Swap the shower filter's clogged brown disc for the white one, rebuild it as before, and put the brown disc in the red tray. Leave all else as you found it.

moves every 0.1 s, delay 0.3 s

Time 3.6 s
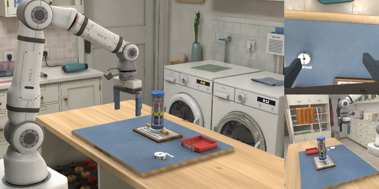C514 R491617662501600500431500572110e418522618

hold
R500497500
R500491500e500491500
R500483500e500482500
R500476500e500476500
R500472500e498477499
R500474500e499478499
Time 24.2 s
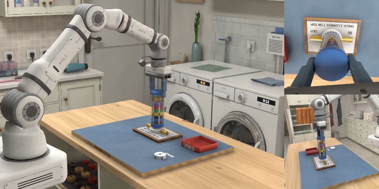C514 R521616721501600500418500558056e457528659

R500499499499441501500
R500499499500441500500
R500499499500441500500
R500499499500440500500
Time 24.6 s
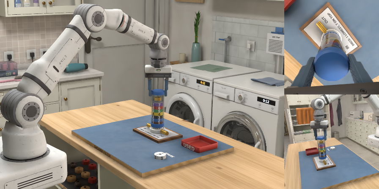C514 R521616721501600501402501478056e457528659

R500499499500440500500
R500499499500441500500
R500499499500445500510
R500499499500464500508
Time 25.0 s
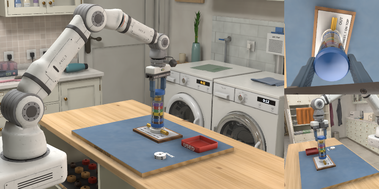C514 R521616721500600501442501419056e457528659

R500499499500485500500
R500499500
R500500501500504500500
R500500500499523500500
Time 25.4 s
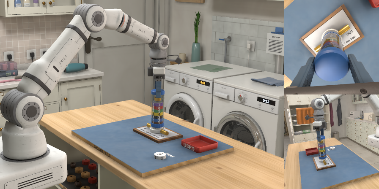C514 R521615720500600500509500400062e457528659

R500500500499544500500
R500500500500557500500
R500500500500559500500
R500500499500559500500
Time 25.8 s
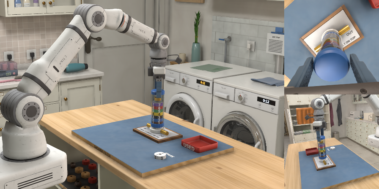C514 R521615720500600500500500400064e457528659

R499500500500559500500
R499499500500560500500
R500499500499559500500
R500500500499559500500
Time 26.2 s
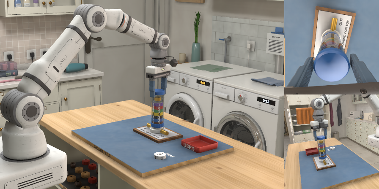C514 R522615720500600500428500431064e457529659

R500500500500559500500
R500500500500559499500
R500499499500559500500
R499500500500559500500
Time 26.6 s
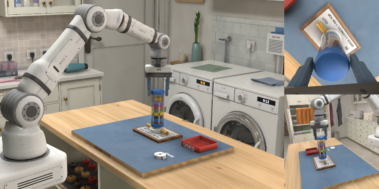C514 R521615720500600500400500507064e457529660

R500500500500560500500
R500500500499560500500
R500500500499559500500
R500500500500559500500
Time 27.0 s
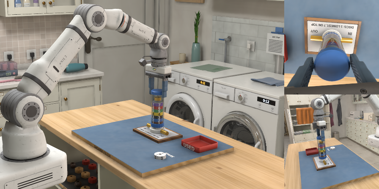C514 R521615721500600500446500584064e457528659

R500499500500559499500
R500499499500559500500
R500500500500559500500
R500500500500559500500
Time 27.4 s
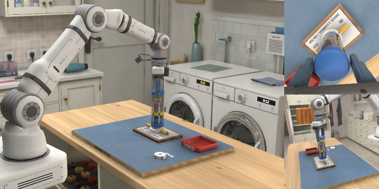C514 R521616721500600500527500596064e457529660

R499500500500559499500
R499499500500559500500
R500500500500556500500
R501500500500537500500
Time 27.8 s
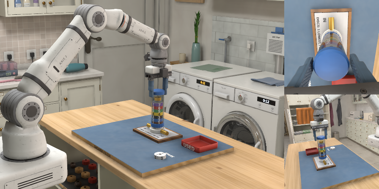C514 R522616721500600500584500554064e457529659

R500500500
hold
R499499499500500500482
R500500499
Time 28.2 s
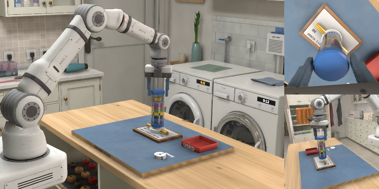C514 R522616721500600500599500485064e457529659

hold
R500500500
hold
hold
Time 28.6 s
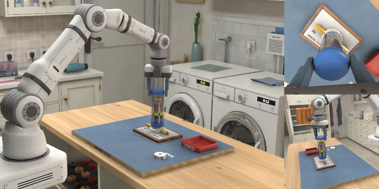C514 R521615720500600500599500483058e457528659

R500500500500477500500
R500500500500453500500
R500500500500441500500
R500500500500441500500
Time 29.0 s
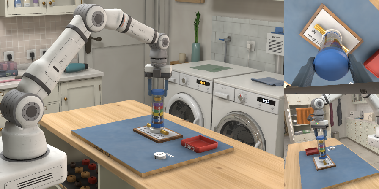C514 R521615720500600500599500485057e457528659

R500500500500441500500
R500500500500441500500
R500500500500441500500
R499500500500441500500
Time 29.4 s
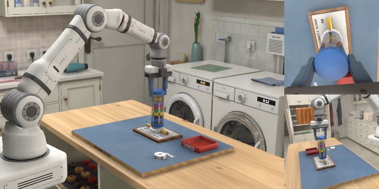C514 R521615720500600500579500561056e457528659

R499500500500440501500
R499500500500440501500
R499500500500441501500
R499500499500441501500
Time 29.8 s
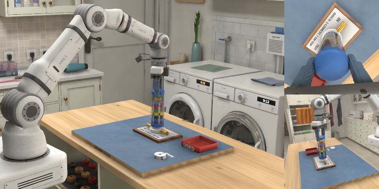C514 R522615721501600500508500600056e457528659

R499500499500441501500
R499500499500441501500
R499500499500441501500
R500500499500440501500
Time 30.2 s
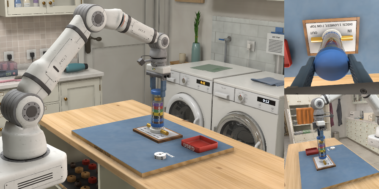C514 R521615721501600500425501566056e457528659

R500500499500440501500
R500500499500441501500
R500500499500441501500
R500499499499441501500
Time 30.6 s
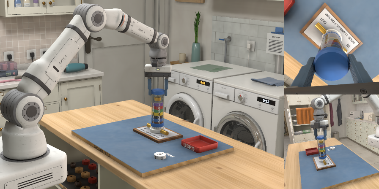C514 R521615721501600500401501488056e457528659

R500499499499441501500
R500498499499441501500
R500497499499441501500
R500496499500444500500
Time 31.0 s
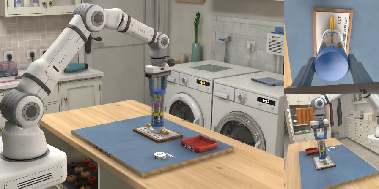C514 R521615721501600501442501419057e457528659

R500497499500463500500
hold
hold
hold
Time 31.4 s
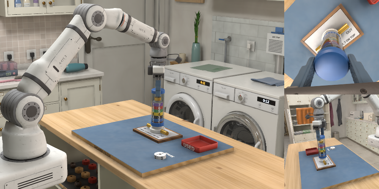C514 R521614720500600500510500401056e457528659

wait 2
R499490500500502500500
R499479500500505500500
R500464500500509500500
R500454499500511500500
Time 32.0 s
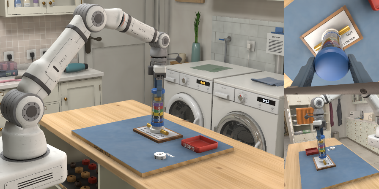C514 R521614721500600500512500401057e457528659

R500447500500512500500
R499447500500513500500
R498452502500514500500
R497462506500516500500
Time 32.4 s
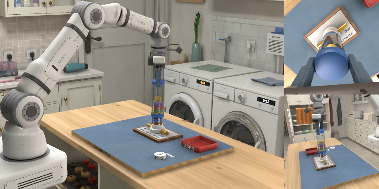C514 R521599720500600500499500400057e455525657

R491476514500522500500
R485490523499529500500
R478498533499538500500
R474500540500544500500
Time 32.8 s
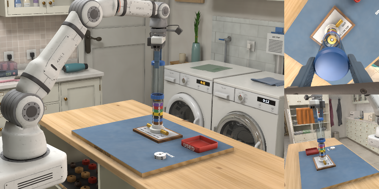C514 R520581722500600500477501403057e453525658

R471499544500549500500
R471500543500551500500
R474506539500551500500
R479514531500551500500
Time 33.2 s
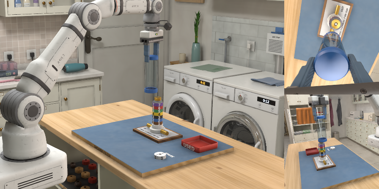C514 R513580734500600500436500423057e452528664

R487525518500551500500
R494536508500551500500
R498542502500551500500
R499544500500551500500
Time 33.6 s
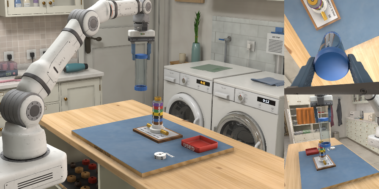C514 R502582749500600500401500484057e449535673

R500542500500549500500
R500539499500544500500
R500535499500534499500
R500532499500523500500
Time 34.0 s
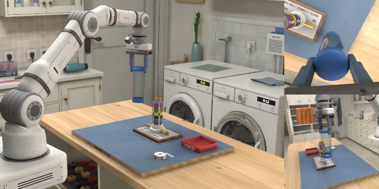C514 R500601752500600500420500560057e449536675

R500531500500511500500
R500531500500504500500
R500526500
R499517500
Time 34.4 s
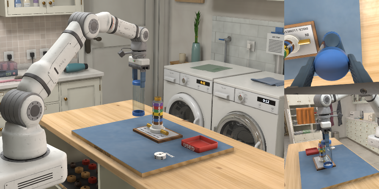C514 R500615752500600500453500588057e450538676

R500508499
hold
hold
hold
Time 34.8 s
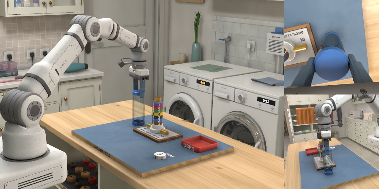C514 R500625752500600500454500589057e451540678

R500500500500500500519
hold
hold
hold
hold
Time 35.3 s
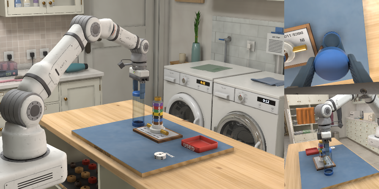C514 R500625752500600500454500589056e451540678

hold
hold
hold
R500492500500506500500
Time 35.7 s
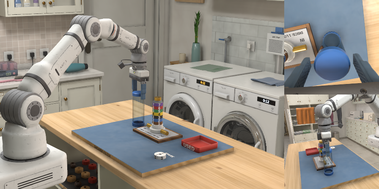C514 R500625752500600500454500589075e451540678

R500483500500512500500
R500472499500520500500
R501468497500526500480
R505475491500532500500
R510486484499536500500
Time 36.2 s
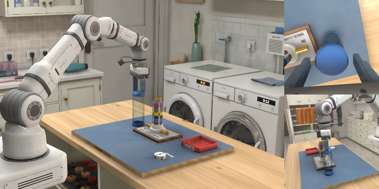C514 R500621752500600500464500593075e450539677

R516495475499542500500
R520498470500548500500
R521499467500551500500
R521500467500552500500
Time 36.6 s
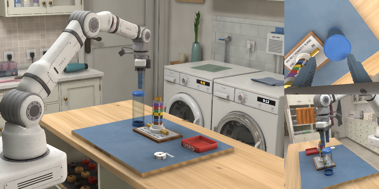C514 R503612747500600500510500600056e450535674

R522500468500552500500
R521500468499552500500
R520499468499550500500
R518501472499546499490
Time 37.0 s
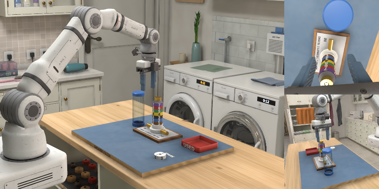C514 R512612734500600500573500569056e453531667

R513508480500538499500
R507515489500530500500
R502518496500519500500
R501516499500510500500
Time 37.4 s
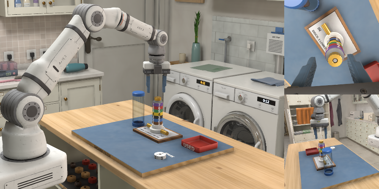C514 R520613722500600500600500508056e456528660

R500510500
hold
R499500500
hold
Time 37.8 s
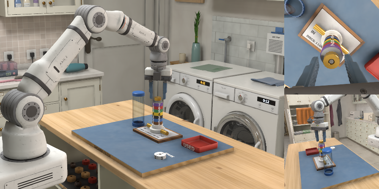C514 R521619721500600500599500483046e458529660

R500499500500500500472
hold
hold
hold
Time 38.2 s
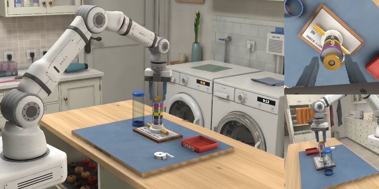C514 R521620721500600500599500483046e458530660

hold
hold
hold
hold
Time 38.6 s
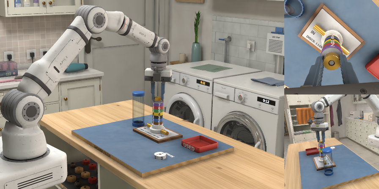C514 R521620721500600500599500483028e458530660

R500500500500477500500
R500500500500454500500
R500500500500441500500
R500500500500440500500
R500500500500440500500
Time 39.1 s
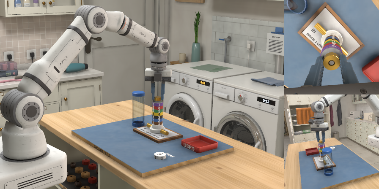C514 R521620721500600500600500503028e458530660

R500500500501441500500
R500500500501441500500
R500500500501441500500
R500500500500441500500
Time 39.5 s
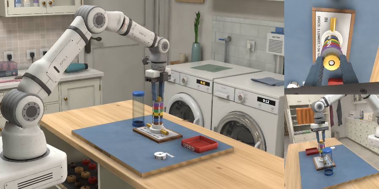C514 R521620721500600500565500576028e458530660

R500500500500441500500
R500500500501440501500
R500500500501440501500
R500499500500441500500
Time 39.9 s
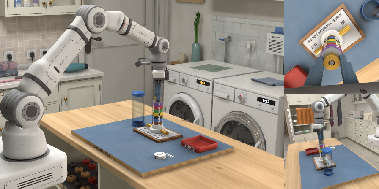C514 R521620721500600500488500599028e458530660

R500499500501441500500
R500499500501441500500
R500499499501440500500
R500499499500440500500
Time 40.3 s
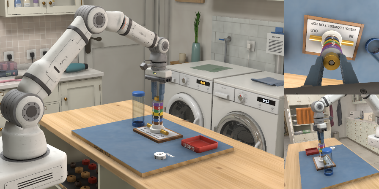C514 R521620721500600500418500557028e458530660

R500499499500441501500
R500499499500441501500
R500499499500441500500
R500499499500441500500
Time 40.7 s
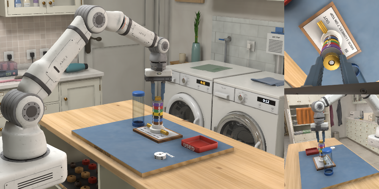C514 R521619721500600500405500468028e458529660

R500499499500441500500
R500499500500440501500
R500499500500444501510
R500499500500464500509
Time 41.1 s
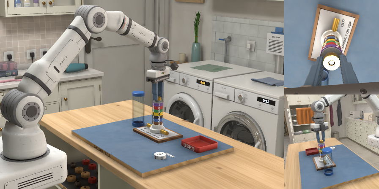C514 R521619721500600500460500408028e458529660

R500499500500485500500
hold
R500500499500504500500
R500500499500524500500
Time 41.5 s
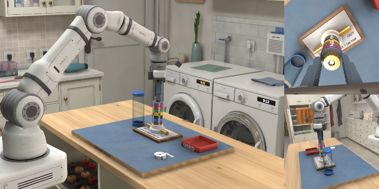C514 R521619721500600500512500401037e458530660

R499500500500545500500
R500500500500556500500
R500500500500559500500
R500500500500559500500
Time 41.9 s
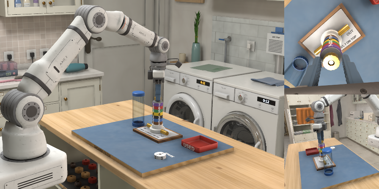C514 R521619720500600500491500400037e458529660

R499500500500559500500
R500500500499559500500
R500499500499560500500
R500500500500560500500
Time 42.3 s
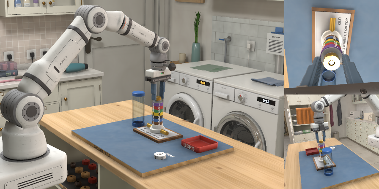C514 R521619721500600500421500438037e458529660

R499500500500559500500
R500500499500559500500
R500499500499559500500
R500500500499559500500
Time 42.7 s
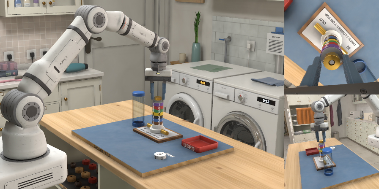C514 R521619721500600500402500518037e458530660

R500500500500559500500
R500500500500559500500
R500499499500559500500
R500499500500559500500
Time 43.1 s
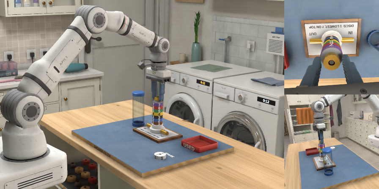C514 R521620721500600500455500590037e458530660

R500500500500560500500
R500500500499560500500
R500500500499559500500
R499500500500559500500
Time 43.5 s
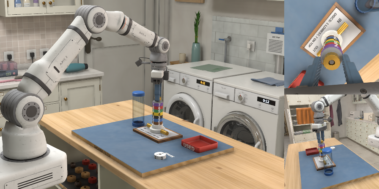C514 R521619721500600500526500596037e458530660

R499500500500559499500
R500499499500559499500
R500499500500555500500
R500500500500536500500
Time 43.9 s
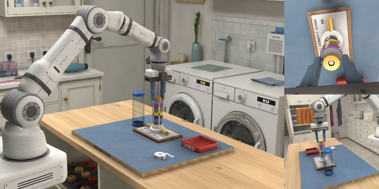C514 R521620721500600500589500545037e458530660

R500500500500515500500
hold
R500499500500500500482
hold
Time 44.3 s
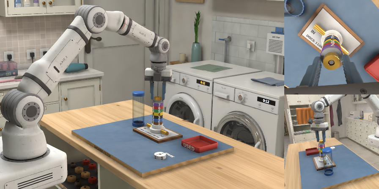C514 R521619721500600500599500484037e458529660

hold
hold
hold
hold
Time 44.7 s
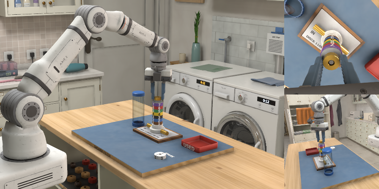C514 R521619721500600500599500483029e458530660

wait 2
R500500499500477500500
R500500499500454500500
R500500499500442500500
R500500499500441500500
R500500499500440500500
